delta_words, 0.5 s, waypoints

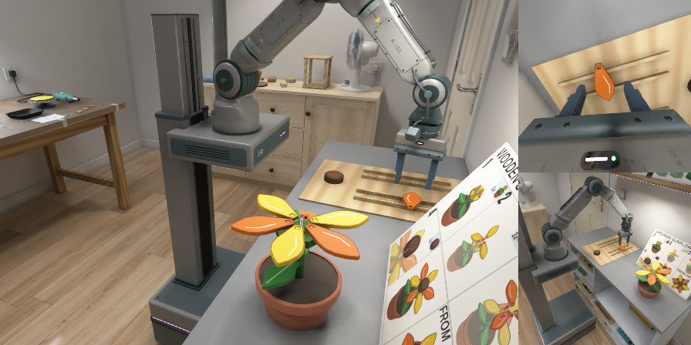R 390 373 774, 0 100 1, -82 0 58, 62. Base. Camera 460, 0 41 91, 100 0 0

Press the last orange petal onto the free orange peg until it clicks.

R right 17 down 23 away 20 ccw 8 B500500500
